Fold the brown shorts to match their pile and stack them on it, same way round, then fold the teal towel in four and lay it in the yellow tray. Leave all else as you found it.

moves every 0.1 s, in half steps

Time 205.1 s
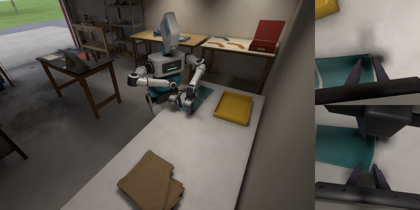C538 R539717512527596501441517421038e449635500 L560718496510599514442517421037e586636553

R504504505
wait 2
R507504510505498496490 L506504508505500496490
R511504514506498495490 L510504513506500495490
R508504511508500497490 L508506511505500496490
R504504505503500498497
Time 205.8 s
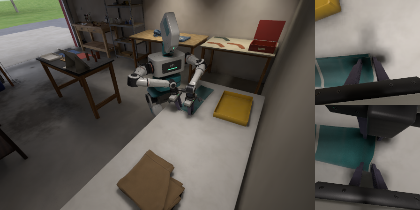C538 R540717513528596503442520421028e449635500 L561718497512598515442519421036e586636553

R502504503 L505506506504500499490
L502504503504500499497
L502504503502500499500
hold
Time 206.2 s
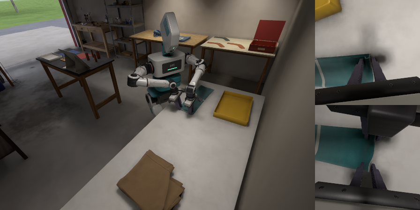C538 R540717514529596504442520421025e448636500 L561718498512598516442520421025e586636553

hold
hold
hold
R504502505503500500490 L505504506502500499490
R506502508 L507502510
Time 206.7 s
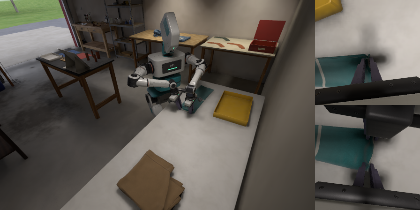C538 R541718514529596504442521421015e449636499 L562718499513598517442521421015e586636553

R505500506500500500497 L505502506500500500497
L502502503
hold
R498502501
R498502501500500500493 L503502500500500500493
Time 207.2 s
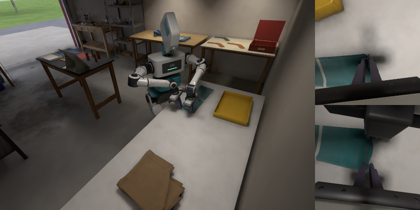C538 R541717515529596504442521421014e449636499 L562718499513598517442521421013e587635553

R500500503500500500493 L504502502500500500493
R501504504 L504502502500500500495
L504502502500500500495
hold
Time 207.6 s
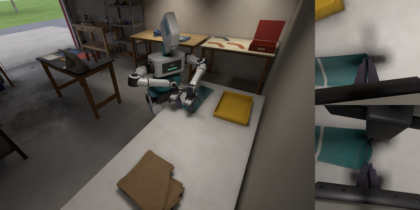C538 R542717515530595504442521421006e450635499 L562718500513598517442521421006e588635553

hold
R500498503 L504496499498498501500
R500490503500500503500e510482503 L504488499
R500480507498500504500e512476503 L504478502497500502500
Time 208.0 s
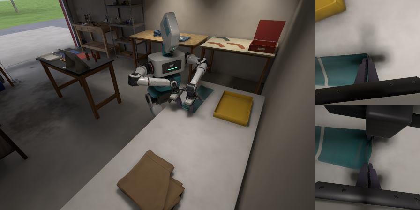C538 R542715515529596503442520421006e450634500 L563716500512598516442520421005e589634554

R502472509496498505500 L506468505495500504500
R506466508495498504500 L508464507494500505500
R507466510497500502500 L507466510495500504500
R508468514497500502500 L508466511495500504500
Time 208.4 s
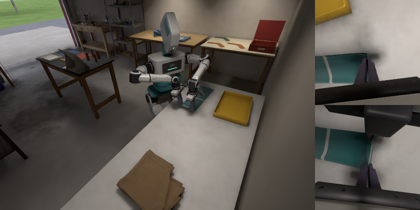C538 R543708518526596500442516420006e453629500 L564709502509599512442515420005e595628557

R508472514 L510468513495500504500
R510476513498500501500 L510474513495500504500
R508478511498500501500 L508480511497500502500
R506484508 L507484510497500502500
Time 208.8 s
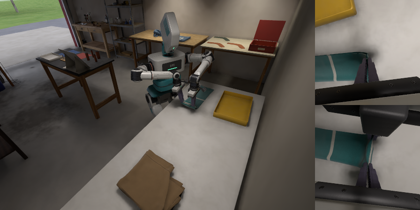C538 R545703520526597499442514420006e456626501 L566703505507599509441511420005e601623560

R505490506 L506490505
L504496502
R500500500498500501500
hold
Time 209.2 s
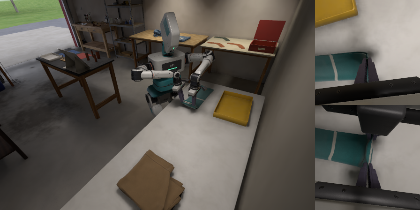C538 R545702521525597498442514420006e457625501 L567702505506599509441511420005e602622562

L500500500
hold
R500498503 L501498502
R504490509 L506490508
R513480518 L513480518497500500500
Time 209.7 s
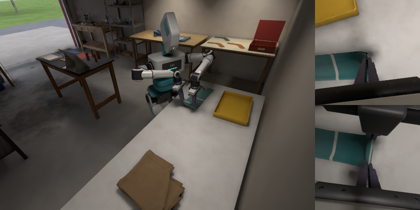C538 R546701522525597498442514420006e458624501 L568701507506599509441511420005e603621562

R523468530500500503500 L523468530494500502500
R530460543498500504500 L531460541495500504500
R536460551497500502500 L536458548496500505500e551466554
R537464552 L537462549496500505500
